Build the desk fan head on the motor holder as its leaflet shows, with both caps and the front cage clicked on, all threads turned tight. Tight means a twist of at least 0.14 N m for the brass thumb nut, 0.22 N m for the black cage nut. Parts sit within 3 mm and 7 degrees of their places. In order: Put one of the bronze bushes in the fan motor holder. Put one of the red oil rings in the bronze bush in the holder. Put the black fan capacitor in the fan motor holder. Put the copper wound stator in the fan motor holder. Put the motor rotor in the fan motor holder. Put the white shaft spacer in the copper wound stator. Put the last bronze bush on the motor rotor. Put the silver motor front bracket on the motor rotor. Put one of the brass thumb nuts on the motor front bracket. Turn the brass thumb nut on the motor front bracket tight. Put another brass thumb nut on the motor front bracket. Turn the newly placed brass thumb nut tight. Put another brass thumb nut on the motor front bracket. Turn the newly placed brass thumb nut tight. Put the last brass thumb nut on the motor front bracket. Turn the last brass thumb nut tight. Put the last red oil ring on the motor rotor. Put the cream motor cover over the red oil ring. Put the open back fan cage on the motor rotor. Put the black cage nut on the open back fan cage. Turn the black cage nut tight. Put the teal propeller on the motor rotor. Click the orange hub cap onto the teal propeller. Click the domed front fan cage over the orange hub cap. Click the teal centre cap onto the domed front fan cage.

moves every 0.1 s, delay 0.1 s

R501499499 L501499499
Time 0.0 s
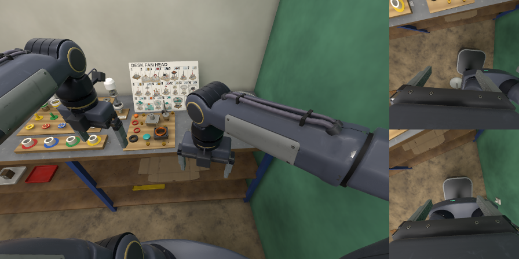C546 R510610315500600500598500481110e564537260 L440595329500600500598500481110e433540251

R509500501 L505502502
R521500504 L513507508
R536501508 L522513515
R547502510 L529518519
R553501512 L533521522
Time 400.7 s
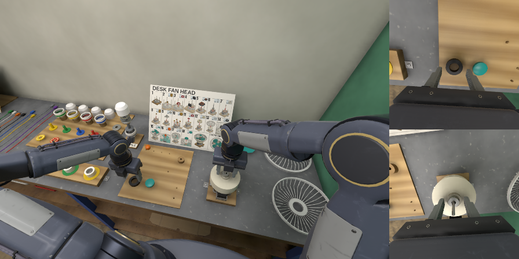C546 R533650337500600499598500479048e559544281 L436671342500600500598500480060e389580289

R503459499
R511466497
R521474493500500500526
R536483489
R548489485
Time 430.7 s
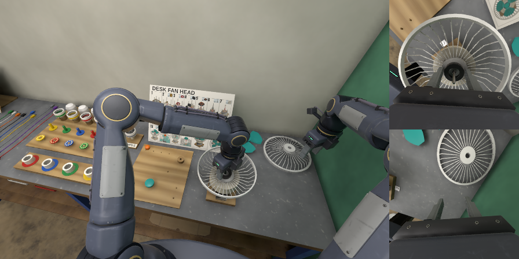C546 R615641353500600500595500532052e590554284 L532650337500600500570500571054e458567328

L500499499500467500500
L499499499500487500500
hold
L499499499501500500460
L499500499500501500460
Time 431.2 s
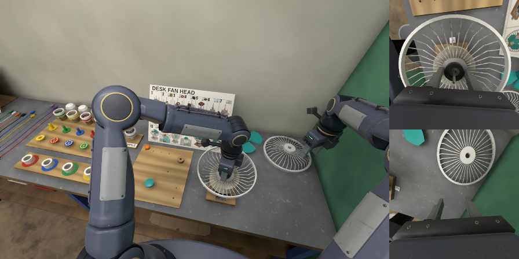C546 R615641353500600500595500532052e590554284 L532650337500600500536500593054e460563325

L499500499500501500460
L499500500500500500460
L499499499500500500490
L499499499500500500490
L499499499500500500490
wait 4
L499499499500523500500
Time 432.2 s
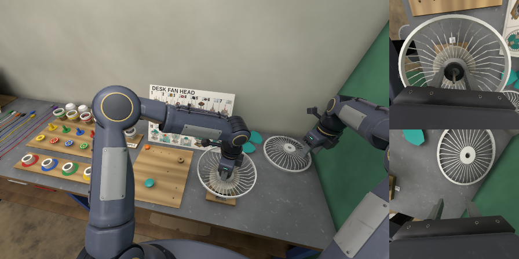C546 R615641353500600500595500532052e590554284 L532650337500600500537500593046e460563325

L499500499500546500500e494512511
L499500499500557500500
L499500499500557500500e494516513
L499500499500556500500
L499500499500556500500e495516511
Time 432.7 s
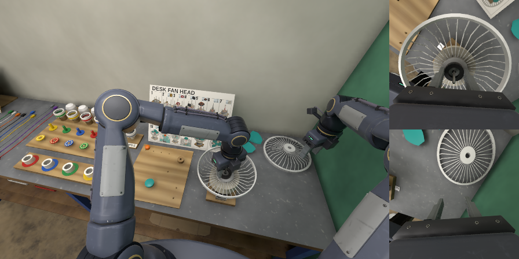C546 R615642353500600500595500532052e590554284 L532650337500600500594500534046e457569329

L499500499500558500500
L499500499500556500500e496517511
L499500499500556500500
L499500499500557500500e497518510
L499500499500558500500
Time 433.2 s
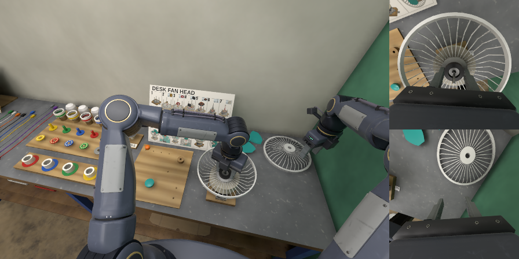C546 R615641353500600500595500532052e590554284 L532651337500600500577500436046e455577335

L499500499500557500500e499517509
L499500499500557500500
L499500499500556500500e500515507
L499500499500557500500e500517507
L499500499500557500500
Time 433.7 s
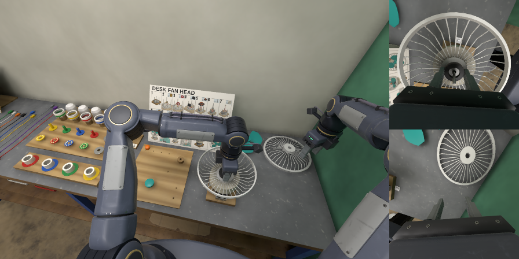C546 R615642353500600500595500532052e590554284 L532651337500600500483500402046e454585339

L499500499500556500500e501515506
L499500499500556500500
L499500499500556500500e502514505
L499500499500557500500e502515505
L499500499500556500500
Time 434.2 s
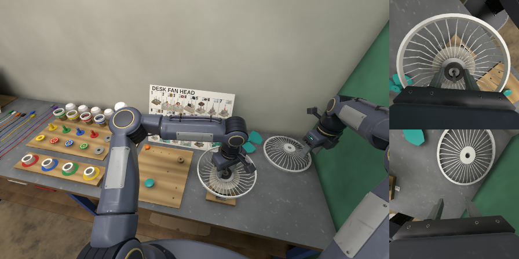C546 R615641353500600500595500532052e590554284 L532651337500600500406500466046e454592342

L499500499500556500500e502513504
L499500499500556500500
L499500499501558500500e502515504
L499500499501557500500
L499500499500552500510e501512503
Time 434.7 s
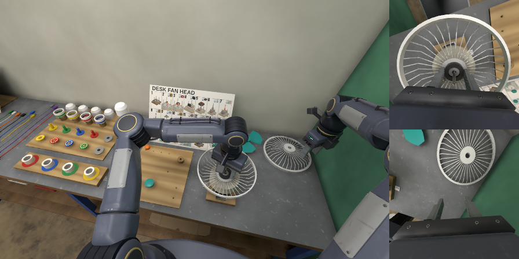C546 R615641353500600500595500532052e590554284 L532651337500600500423500564046e454599344

L499499499500533500508
hold
L499499499500502500500
L499499499500497500500
L499500499500478500500
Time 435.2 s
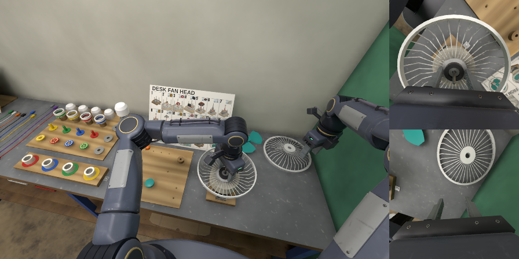C546 R615642353500600500595500532052e590554284 L532651337500600500454500589054e455602344

L500500499500458500500e500493498
L500499499500449500500
L499499499500446500500e499492498
L499499499501447500500
L499500499500447500500e499492498
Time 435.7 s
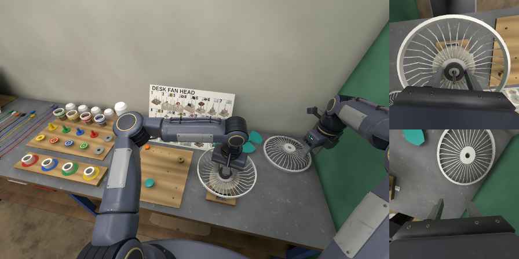C546 R615641353500600500595500532052e590554284 L532651337500600500404500529054e454598343

L499499499500447500500
L499499500500447500500e499488496
L500499499500446500500e500489496
L500499499500447500500
L499499499500448500500e500489496
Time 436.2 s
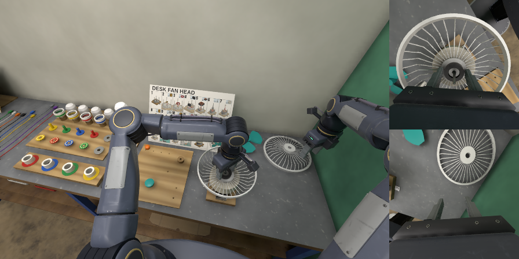C546 R615641353500600500595500532052e590554284 L532651337500600500423500436054e454591341

L499499499500447500500
L499500499500447500500e500489496
L499499499500447500500
L499499499500447500500e501487494
L499499499500446500500
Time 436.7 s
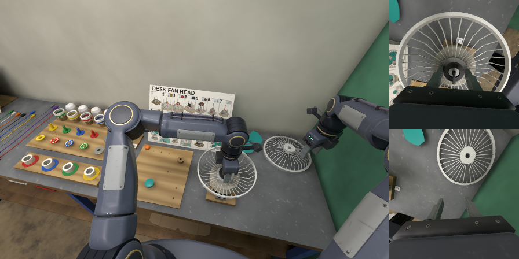C546 R615642353500600500595500532052e590554284 L532651337500600500509500400054e454585339

L499500500500446500500e501488494
L499499500500446500500
L500499499500447500500e502488493
L499499499501449500500
L499499499501469500500
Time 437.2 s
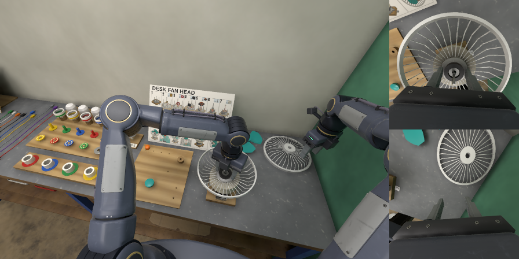C546 R615641353500600500595500532052e590554284 L532651337500600500588500453054e455577335

hold
hold
L499500499500500499460
L499500499500500499460
L499499499500500500460
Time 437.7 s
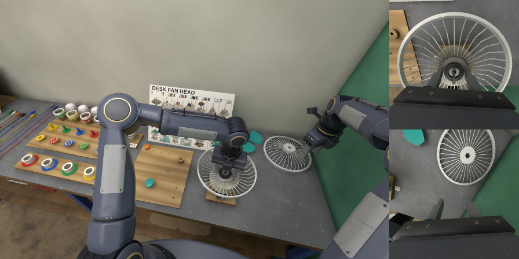C546 R615641353500600500595500532052e590554284 L532651337500600500595500470053e456574333

L499499500500500500460
L499499500500500500490
L499499500500500500490
L499499500500500500490
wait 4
L499499500500522500500e499509506
L499499500500543500500
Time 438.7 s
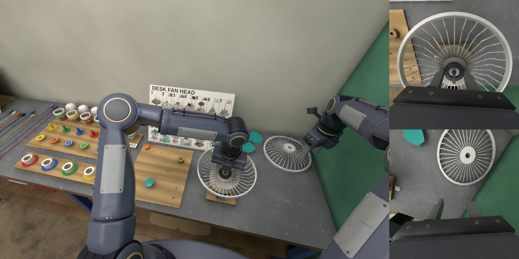C546 R615641353500600500595500532052e590554284 L532651337500600500595500468047e455574333

L499499500500553500500e498517510
L500499499500552500500
L500499499500552500500e500516508
L500499499500552500500
L500499499500553500500e500515507
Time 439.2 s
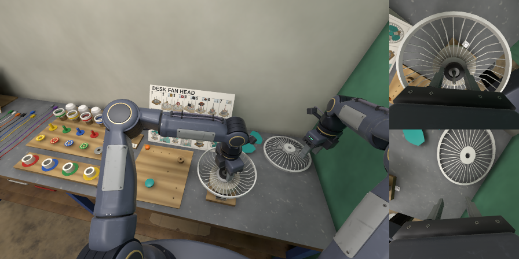C546 R615641353500600500595500532052e590554284 L532651337500600500528500404047e454582338

L500499499500552500500
L500499499500552500500e501515506
L500499499500553500500
L500499499500552500500e501513505
L500499499500552500500e501513505
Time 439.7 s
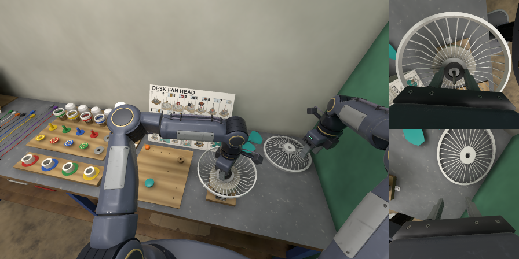C546 R615641353500600500595500532052e590554284 L532651337500600500437500422047e454589340

L500499499500552500500
L500499499500552500500e501512504
L500499499500552500500e501515505
L499499498500550500500
L499499498500534500500
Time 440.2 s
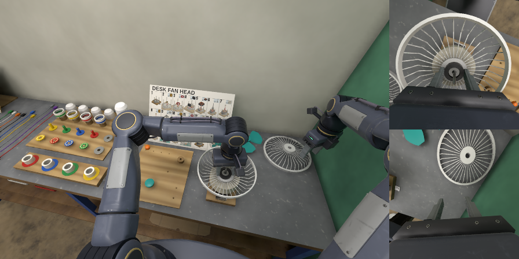C546 R615641353500600500595500532052e590554284 L532651337500600500400500504047e454596343

hold
L499499499
hold
L499499499500502500510
L499499499500502500507
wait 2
